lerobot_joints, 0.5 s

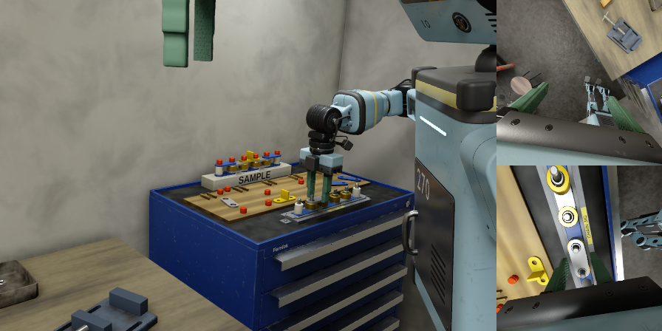R joints 69 95 -71 134 -95 83 -8, 258 -418 1011, -2 -2 -100, -74 67 0, 40. L joints -19 146 40 66 136 -106 16, 440 362 1399, 0 0 -100, 0 -100 0, 110. Torso joints 517. Base. Camera 331 850 1418, 9 -96 -26, -99 -11 6
{"right_j1.pos": 69.4, "right_j2.pos": 95.0, "right_j3.pos": -71.4, "right_j4.pos": 134.0, "right_j5.pos": -95.1, "right_j6.pos": 82.8, "right_j7.pos": -7.9, "right_grip.pos": 37, "left_j1.pos": -19.4, "left_j2.pos": 146.0, "left_j3.pos": 40.1, "left_j4.pos": 66.5, "left_j5.pos": 135.6, "left_j6.pos": -105.8, "left_j7.pos": 16.1, "left_grip.pos": 100, "t1.pos": 516.6, "forward.pos": 0.0, "left.pos": 0.0, "turn_left.pos": 0.0}

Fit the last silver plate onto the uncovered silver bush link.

{"right_j1.pos": 70.9, "right_j2.pos": 95.1, "right_j3.pos": -69.1, "right_j4.pos": 134.0, "right_j5.pos": -92.4, "right_j6.pos": 85.6, "right_j7.pos": -8.8, "right_grip.pos": 37, "left_j1.pos": -19.4, "left_j2.pos": 146.0, "left_j3.pos": 40.1, "left_j4.pos": 66.5, "left_j5.pos": 135.6, "left_j6.pos": -105.8, "left_j7.pos": 16.1, "left_grip.pos": 100, "t1.pos": 516.6, "forward.pos": 0.0, "left.pos": 0.0, "turn_left.pos": 0.0}
